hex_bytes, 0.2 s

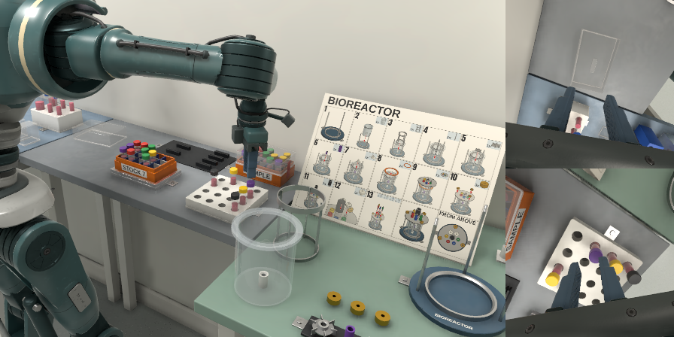R 15 479 963, -1 100 1, 26 1 -97, 25. L -480 376 1356, 0 100 0, -35 0 -94, 40. Base. Camera 578, 2 44 90, 100 -5 0

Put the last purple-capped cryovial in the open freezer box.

84E84D811800800800C57800800800800800800A3B800800800
